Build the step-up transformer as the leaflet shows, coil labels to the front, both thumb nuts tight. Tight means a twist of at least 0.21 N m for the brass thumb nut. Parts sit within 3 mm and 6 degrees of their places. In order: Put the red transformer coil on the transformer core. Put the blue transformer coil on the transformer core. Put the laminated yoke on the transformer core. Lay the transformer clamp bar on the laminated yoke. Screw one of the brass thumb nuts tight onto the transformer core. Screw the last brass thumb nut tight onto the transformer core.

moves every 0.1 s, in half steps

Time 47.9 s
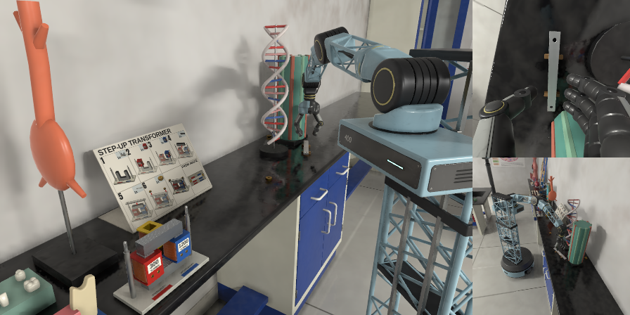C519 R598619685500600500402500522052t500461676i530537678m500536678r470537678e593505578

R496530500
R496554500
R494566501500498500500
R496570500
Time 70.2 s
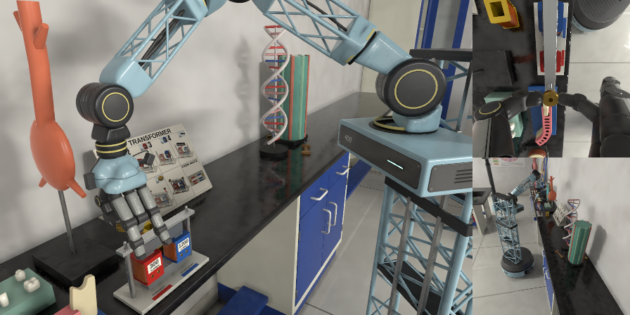C519 R437596407500600500579500439024t500474657i530603673m500521659r470595677e504457471

hold
hold
hold
hold
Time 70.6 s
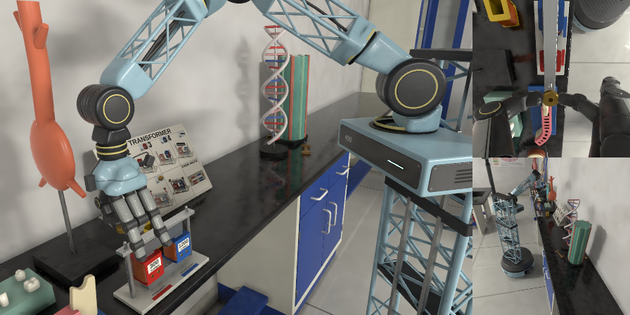C519 R437596406500600500579500439024t500474657i530603673m500521659r470595677e504458471

hold
R500508500
R499518502
R496528502
R496528502
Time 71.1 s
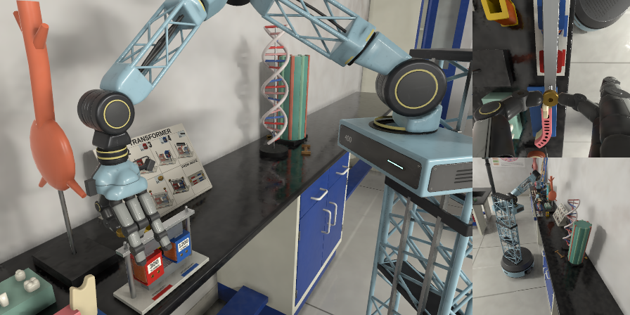C519 R436599407500600500579500439024t500474657i530603673m500521659r470595677e503460471

R499522502
R500516500
R500512500
R500512500
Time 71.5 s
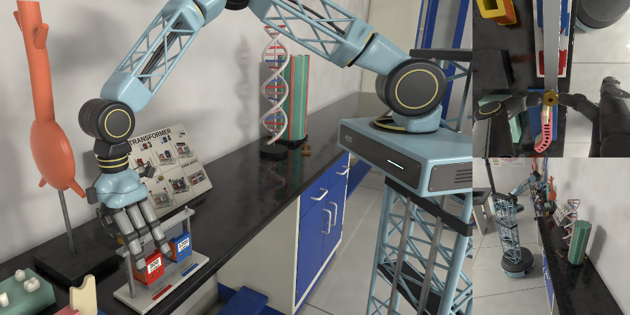C519 R436603407500600500579500439024t500474657i530603673m500521659r470595677e501462470

hold
hold
hold
R500506500
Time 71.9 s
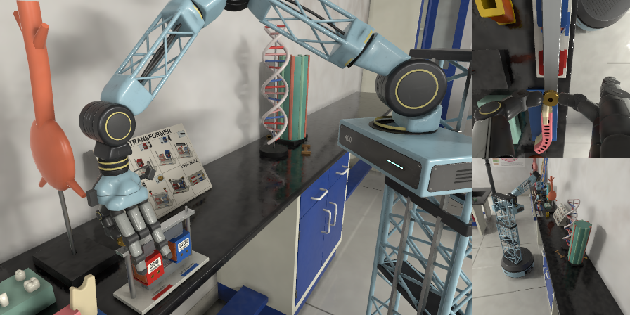C519 R436604407500600500579500439024t500474657i530603673m500521659r470595677e501462470

R499512497500502500500
R499512497500520500500
R498504499500540500500
R498500499500568500500
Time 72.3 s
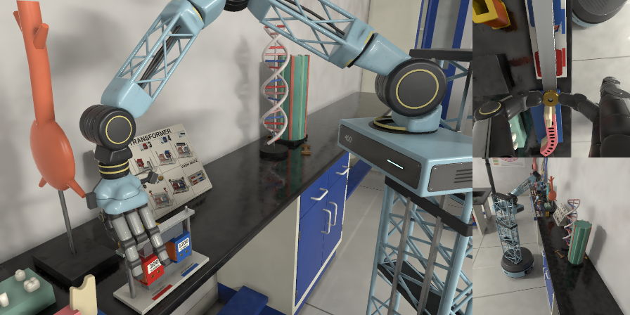C519 R436606407500600500570500429024t500474657i530603673m500521659r470595677e501462468

R498500499500588500500
R498500499500600500500e509480459
R498500499500604500500
R497500501500604500500
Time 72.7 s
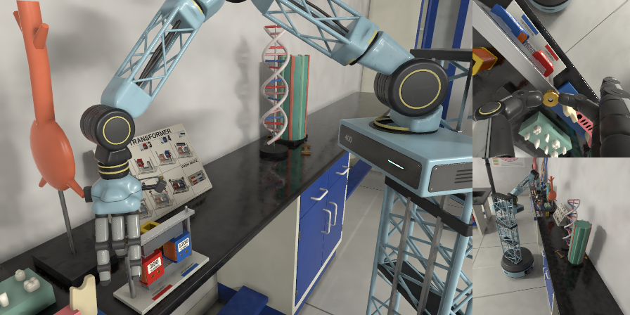C519 R436606406500600500511500401024t500474657i530603673m500521659r470595677e502458459

R497500501500604500500
R498500499500604500500
R499500502500606500500
R499500502500608500500
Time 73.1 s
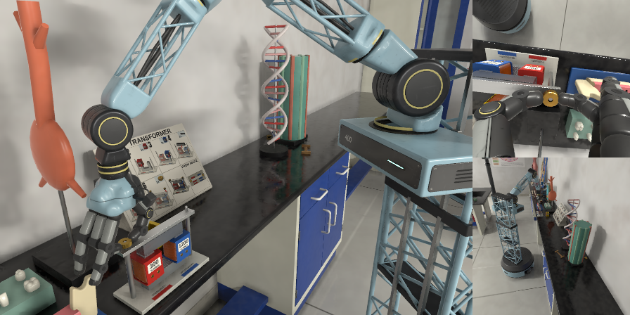C519 R436606407500600500441500420024t500474657i530603673m500521659r470595677e505454449

R500500500500608500500
R499500502498608499500
R499500502500608500500
R500500500500608500500
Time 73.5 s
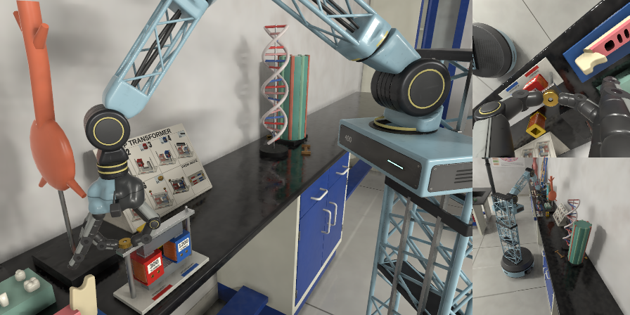C519 R436606407500600500401500484024t500474657i530603673m500521659r470595677e508452438

R500500500500608500500e513494452
R502500501500610500500
R502500501500614500500
R502500501500614500500
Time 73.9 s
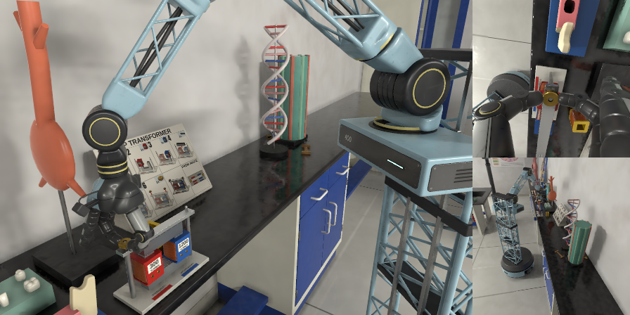C519 R436606407500600500419500559024t500474657i530603673m500521659r470595677e511451427

R502500501500612500500
R502502501500610500500
R503502499500602500500
R503500499500566500500
